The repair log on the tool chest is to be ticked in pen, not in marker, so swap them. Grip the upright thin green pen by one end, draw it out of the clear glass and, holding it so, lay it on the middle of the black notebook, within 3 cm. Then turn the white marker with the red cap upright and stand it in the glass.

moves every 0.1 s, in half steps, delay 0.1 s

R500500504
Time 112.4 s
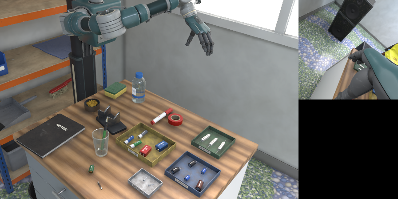C533 R562626548499600500576501435096t515488623i521606624m504606625r487607622l472604602e469596530

Rm500498500
Ri498500500m500481499r500489501l500498501
Ri496500500m500456485r500458494l502476507
Ri495500500m502444462r502436467l506446496
Rm502457456r503447447l507438468
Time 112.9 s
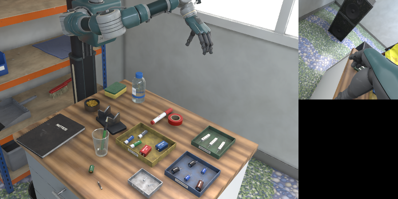C533 R562626549499600500576501435087t515488623i518605624m504574618r487579621l473591608e469596530

Ri498500500m502481467r502475452l504460454
Rm501495486
Rm500498493l501500485
R498498502i499499500m500500495r500500498l501500494
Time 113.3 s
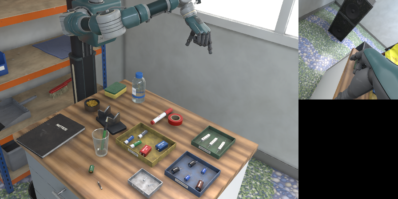C533 R562626549499600500576501435072t515488623i516605624m506544579r490540568l478539564e469596530

R485500491500502498500t500506501i499494501l501500496
R466506472500506496500t500511501i500489501
R443512448499512490500t500512501i500486499
R425514431501518484500t500511499i500487493
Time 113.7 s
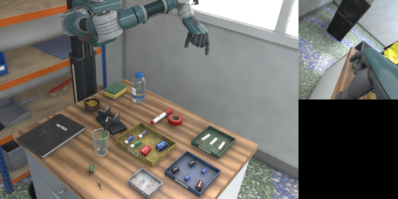C533 R558626545501600500574499433060t515496624i515596625m506544574r490540567l479539560e466597527

R415516423503520480500t500510494i500487486
R413516421503522480500t500512486i501488484
R415518423501522480500t500511484i501490489
R417518423501524480500t501510487i501497495
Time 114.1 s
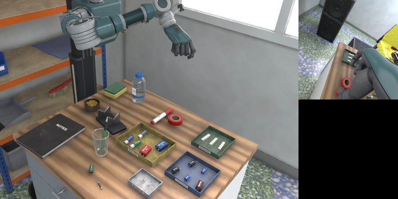C533 R542630528515599500563490423036t516511616i516578610m506544574r490540567l479539560e446602515

R417518423501524480500i500498499
R415516423501522482500i500499500
R415518423501522482500i500497500r500500499
R415518423501522480500t500502500i501495499m500500498r500501498l500500498
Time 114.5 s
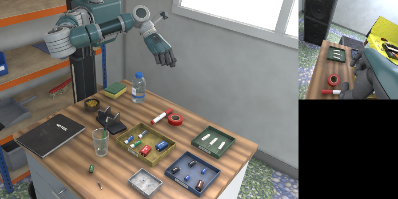C533 R525633512529596497548483414026t517518606i516575607m506544574r490540567l479539560e424609508

R415518423501524480500t499500500i500499500m500499500r500501500l501500500
R415516423501524480500t500501500i500501500m500500501l500500501
R417516423501522480500r500500501l500500501
R417518423501522480500
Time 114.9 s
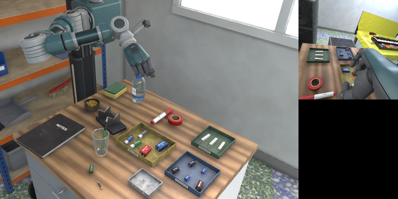C533 R508637496541591492530478407024t516519606i517573607m506544574r490541566l479539560e402615508

R415518423501522480500
R415516423501524480500
R415516423501524480500
R417518423501522480500
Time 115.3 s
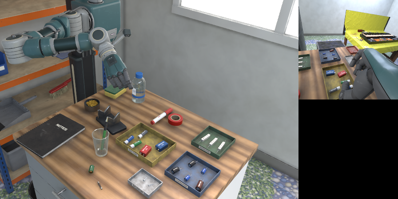C533 R492640479552584485512475404024t516520606i517574607m506544575r490540566l478539560e382619513

R417520423501522480500
R419520423503522480500
R427528427503522480500
R440538432501520482500
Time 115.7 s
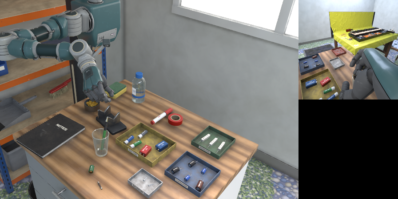C533 R475644462561576478494477403024t516520606i517574607m506544575r490540566l478539560e368620521

R461546448499516486500
R484546467499510492500
R499534484
hold
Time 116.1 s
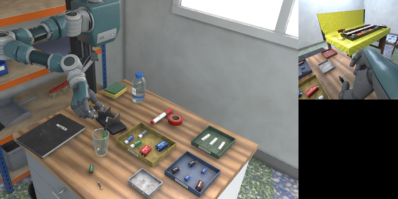C533 R468654452565571472482478404024t516520606i517574607m506544575r490540566l478539560e364620523

R500502502
hold
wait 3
R500496504
R500494506
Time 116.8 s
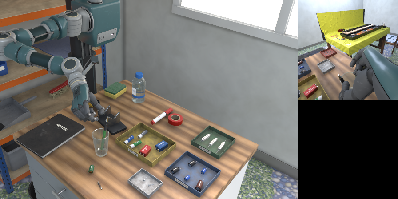C533 R469655452565571472482478404024t516520606i517574607m506544575r490540566l478539560e365620523

hold
hold
hold
R510512499t500502500i500497500
R518526497t500504500i500495500
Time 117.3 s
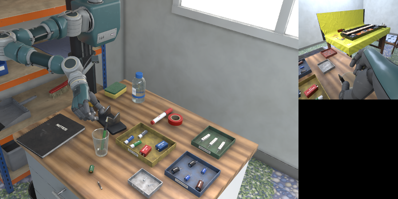C533 R469654452564571472482478404024t516520606i517574607m506544575r490540566l478539560e365620523

R524536496
R522534497t501504500i501495500
R518524497i501495500
R512516499t500502500
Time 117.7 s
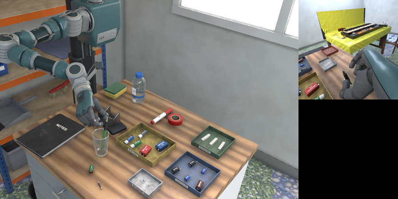C533 R473661451564571472482478404018t517523606i517569607m506544575r490540566l478539560e369622520

Rt500502500i500495500
Rt500503500i500495500
R500498502t500503500
Rt500504500i500495500
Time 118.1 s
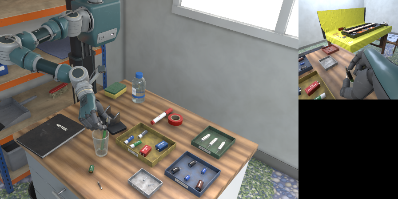C533 R474663450564571472482478404012t517527606i518563608m506544574r490540566l478539560e371623519

Rt500504500i500495500
Ri501495500
Rt501504500i501495500
Ri501495500
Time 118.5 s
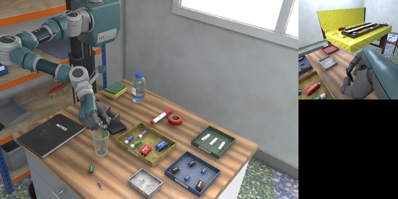C533 R474663450564571472482478404005t517531606i518558608m506544574r490540566l478539560e371623519

Rt500504500i500495500
Rt500501500i500499500
Rt500501499i500498498m500500499r500500499l501500499
R498486504t501503498i501497497m500500497r500500497l501500497
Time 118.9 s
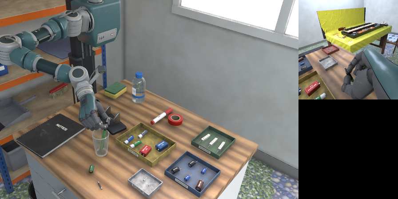C533 R474663450564571472482478404001t517534607i519555609m506544574r490540566l478539560e371623519

R498464504
R500432504500502502500t500504498i501495498m500500497r500500497
R506406502503502508500m500500497r500500497l501500497
R516396495505504516500m500500497
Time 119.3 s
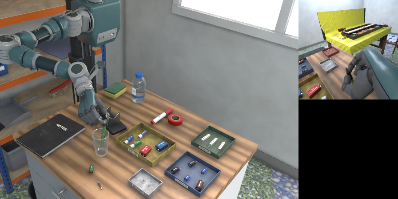C533 R474656450564571471482478404000t518534606i519554607m506544571r490540563l479539557e370622520

R525404488512508525500m500500497r500500497
R523420490516510533500m500500497r500500497l500501498
R510436497516510535500
R486458507516510535500m500500497r500501498
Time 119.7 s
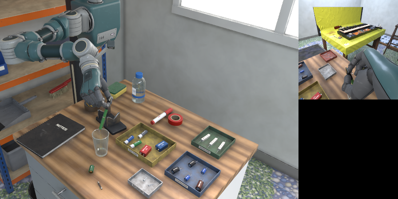C533 R478638448551582475481482404000t518535606i519554608m506544568r490540560l479539554e380620514

R467482514516510535500
R457504517516510535500l500501499e516470497
R455516517516510535500e512474497
R453520515514510535500r499501499e512482497
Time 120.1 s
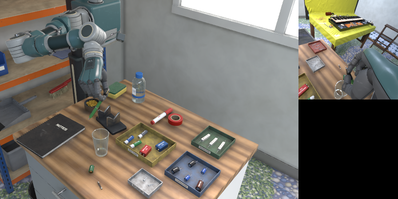C533 R472634450528595483478489403000t518535606i519554608m506544565r490541558l479540553e388616511

R451526517516510537500
R449526517516510537500
R447528519516510535500
R447532517516510535500
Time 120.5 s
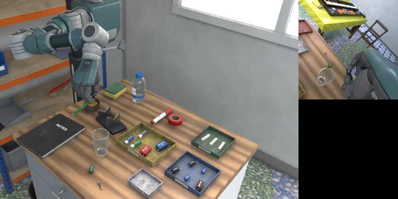C533 R461639453502600492473493404000t518535606i519554608m506544565r490542558l478541552e390613511

R443536518516510535500
R443544518516510535500
R441552520516510535500
R443562518516510537500
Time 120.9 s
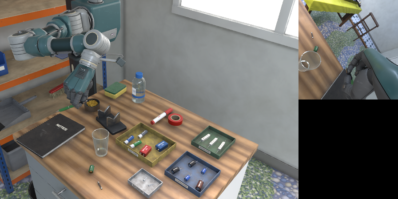C533 R449646457478597504468497405000t518535606i519554608m506544565r490542558l478541552e390614510

R445572518516510537500
R449582515516510535500
R451592515516510535500
R455594513516510531500e514518495
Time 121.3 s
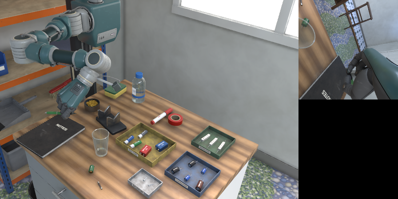C533 R437660460456588518462499408000t518535606i519554608m506544565r490542558l478541552e391618510

R459590513512508523500e510516497
R465574514507504514500
R473556514
R483532511500500502500
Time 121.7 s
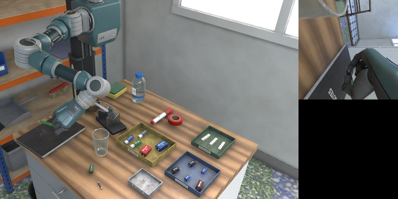C533 R427678463442577528457500410000t518535606i519554608m506544565r490542558l478541552e392621510

R492512506
R498502504
hold
hold
R500506502
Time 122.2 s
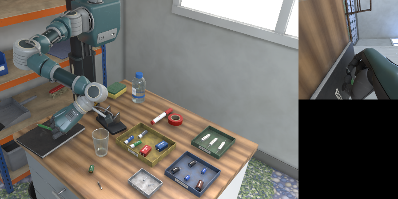C533 R425683464442576528457500410000t518535606i519554608m506544565r490542558l478541552e391623510

R500514502
hold
hold
R500498504
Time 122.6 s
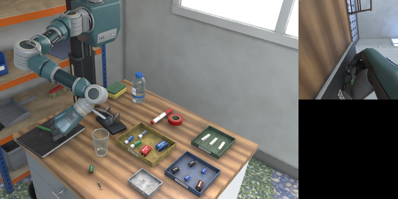C533 R425685464442576528457500410000t518535606i519554608m506544565r490542558l478541552e392623510

hold
hold
R500498502t500501500i500498499
R502498502t499500500i500499500
R504498502t500499500i500501500
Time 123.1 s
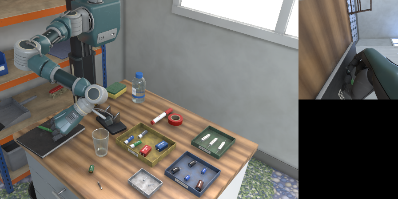C533 R425685464442576528457500410000t518534606i519554608m506544565r490542558l478541552e392623510

R504498502t500498500i500502500
R504498500t500497500i500502499
R504498500t500496501i500503500
Rt500492501i499510500m500499504r500500502l500499502
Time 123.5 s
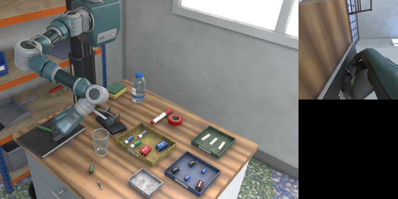C533 R426685464442576528457500410004t517532606i519557608m506544565r490542558l478541552e392623510

R502494502t500493500i499511500m500500506r500500504l501498503
R504482504t500497499i499509499m500500506r500499503l501497503
R508462505500498500500m500500505r500500502l501499504
R519432513500490500500i499501500m500500504r500500502
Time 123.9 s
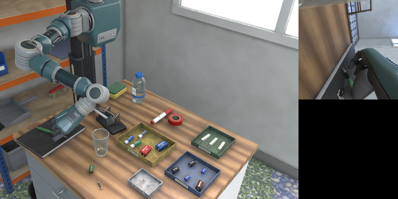C533 R427683464442576528457500410016t517525606i518568608m506544571r490541561l479539555e393623510

R531410520500482500500r500500502l500501503
R556412532500472498500r500500502l500500502
R577430543502466498500r500500502l500500502e528436496
R595456550502464498500r500500502e544436495
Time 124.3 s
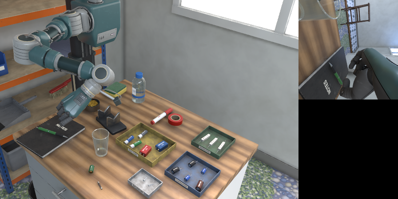C533 R435667467439577519471501404015t517526606i517568608m506544574r490541563l478539559e393617510

R602476552500466498500e558450494
R606494555502466498500
R606498555502464496500r500499501e566476496
R604500555502464496500e568472500
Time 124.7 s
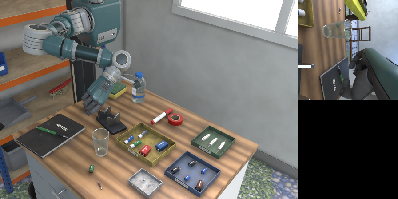C533 R456662477437577504495502400015t517526606i517568608m506544574r490541565l478539560e404607508

R604498555500464496500e568476502
R604498553500464496500e570486504
R604498553502464496500
R604498553502464496500
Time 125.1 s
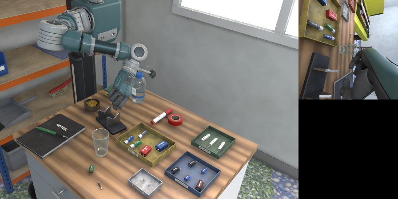C533 R477662487440579488521502402015t517526606i517568608m506544574r490540566l478539560e418602508

R604498555500464496500
R604498555500464496500
R604500553500464496500
R602508552500466496500
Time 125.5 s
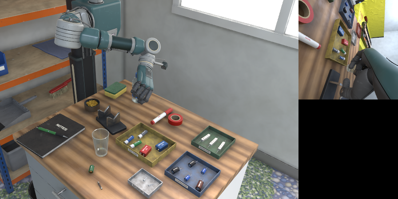C533 R499662497446580474545502411015t517526606i517568608m506544574r490540566l478539560e433601511

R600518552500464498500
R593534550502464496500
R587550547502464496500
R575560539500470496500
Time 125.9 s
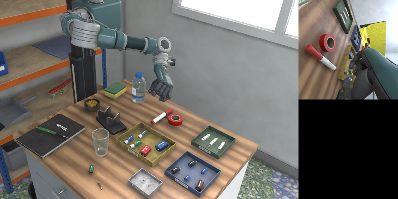C533 R519668506455581463565501424015t517526606i517568608m506544574r490540566l478539560e447602515

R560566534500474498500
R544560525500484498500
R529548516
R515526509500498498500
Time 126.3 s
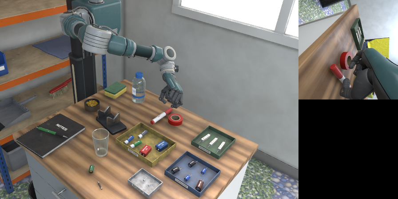C533 R531680511462582456576501435015t517526606i517568608m506544574r490540566l478539560e456609518

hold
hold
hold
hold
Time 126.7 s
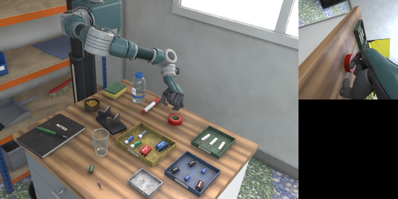C533 R532682512463582456577500436015t517526606i517568608m506544574r490540566l478539560e458611519

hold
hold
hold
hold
